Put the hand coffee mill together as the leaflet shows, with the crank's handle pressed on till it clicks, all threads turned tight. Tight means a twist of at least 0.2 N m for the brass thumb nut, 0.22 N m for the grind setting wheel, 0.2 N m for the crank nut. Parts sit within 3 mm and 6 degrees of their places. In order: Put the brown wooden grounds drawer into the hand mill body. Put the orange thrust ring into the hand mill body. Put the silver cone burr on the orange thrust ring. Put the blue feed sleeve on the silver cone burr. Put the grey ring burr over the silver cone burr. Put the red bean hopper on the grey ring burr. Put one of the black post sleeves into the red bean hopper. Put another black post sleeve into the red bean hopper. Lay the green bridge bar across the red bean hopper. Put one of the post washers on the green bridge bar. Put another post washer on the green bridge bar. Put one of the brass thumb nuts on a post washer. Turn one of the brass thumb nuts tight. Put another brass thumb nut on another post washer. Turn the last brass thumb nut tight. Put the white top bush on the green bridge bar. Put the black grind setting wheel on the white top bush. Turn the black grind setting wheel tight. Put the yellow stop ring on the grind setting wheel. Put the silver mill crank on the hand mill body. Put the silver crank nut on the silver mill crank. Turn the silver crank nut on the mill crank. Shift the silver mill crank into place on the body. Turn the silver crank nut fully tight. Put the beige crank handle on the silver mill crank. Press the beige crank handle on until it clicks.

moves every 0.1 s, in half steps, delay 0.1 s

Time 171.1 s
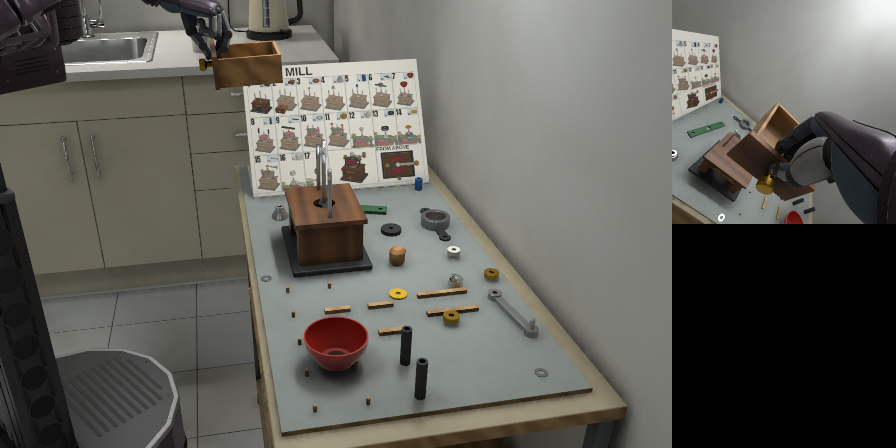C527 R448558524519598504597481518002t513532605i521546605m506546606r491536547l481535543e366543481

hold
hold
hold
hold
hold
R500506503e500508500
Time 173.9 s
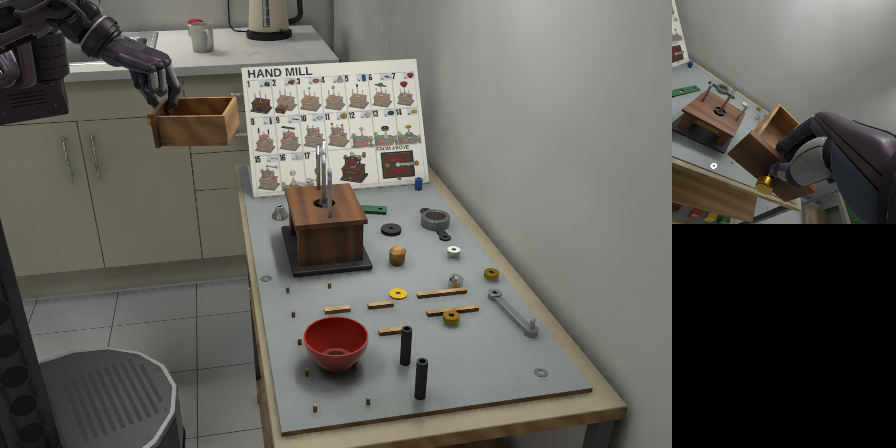C527 R429573495519598499598481492002t513532605i520546605m506546605r491536547l481535543e339558476

B500501473
hold
Rt504532483m497479485
hold
hold
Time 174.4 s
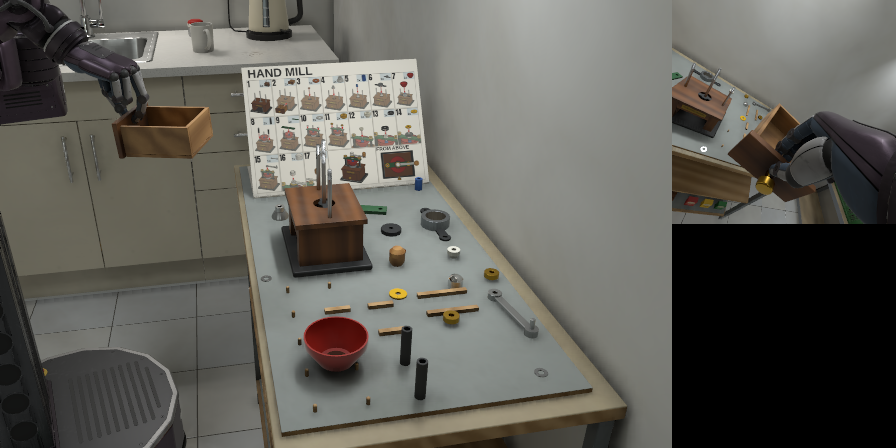C527 R422573487519598497597481483002t513531605i520546605m506546605r491536547l481535543e331558476

hold
hold
R515504526500494500500
R534512552500488500500
R555520579500480500500
R565524594500476500500
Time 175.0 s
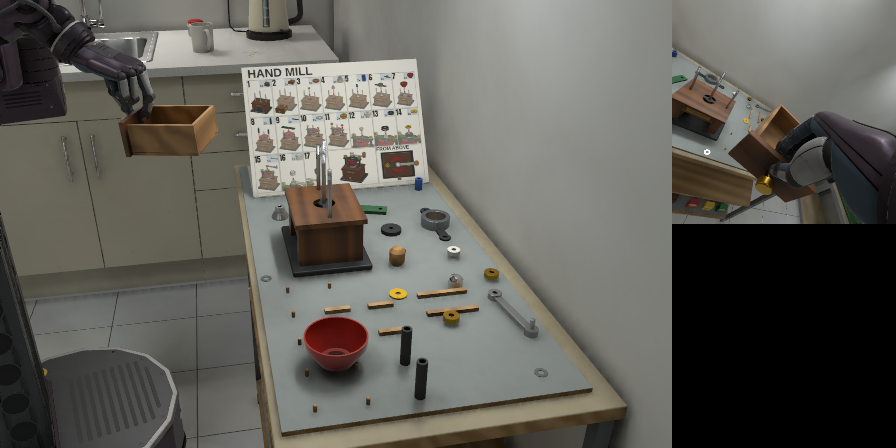C527 R425574491519598498597481487002t513531605i520546605m506545605r491536547l481535543e334557474

R569526603499472498500e607494475
R568530604499474498500e614500479
R564542599499474498500
R559560588500476500500
R546582570500482500500
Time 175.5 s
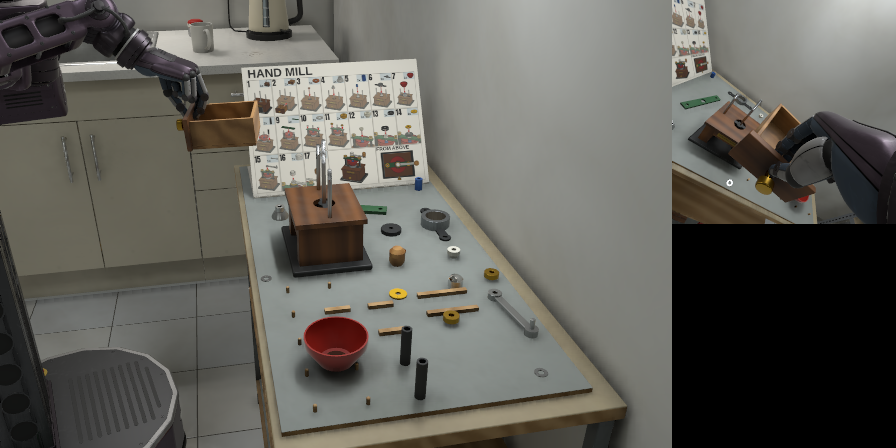C527 R440581514519598501598481507002t513531605i520546605m506545605r491536547l481535543e358555469

R534600552500488500500
R519616531
R506622513500496497500
R500624503e521522502
R496626501e526530502
